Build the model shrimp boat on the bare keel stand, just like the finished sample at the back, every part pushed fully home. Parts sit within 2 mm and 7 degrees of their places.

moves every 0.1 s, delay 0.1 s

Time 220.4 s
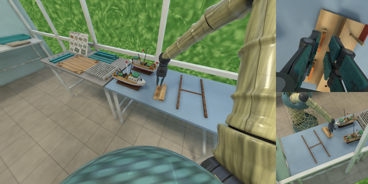C545 R547635412500600499595500467018e583491335

hold
hold
R500508500
R500515500
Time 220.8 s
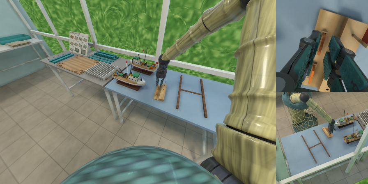C545 R547636412500600499594500466018e582492337

R500515500501500501500
R500511499
R500505499500500500500
hold
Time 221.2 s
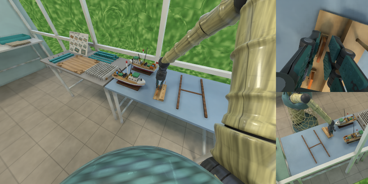C545 R547642411499600500594501466018e581495339

hold
R500500499500500500482
hold
hold
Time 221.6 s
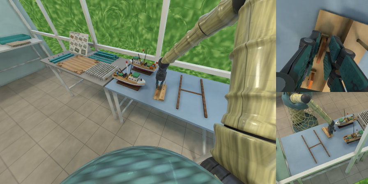C545 R547643411500600500594500466006e581495340

hold
hold
hold
R500487500
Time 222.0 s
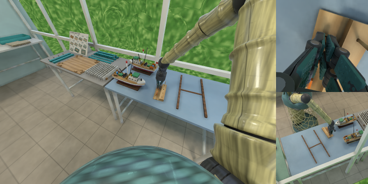C545 R547643411500600500594500466005e581495339

R500473500500499500500e508488487
R499461500500496500500e513485482
R498456500499492500500
R496452502499490500500
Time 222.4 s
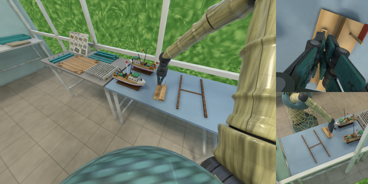C545 R547627412499600500596500472005e586488332

R493450503499489500500
R488449505498489500500e508489486
R483451508498489500500e504493491
R477456512498488500500e496496497
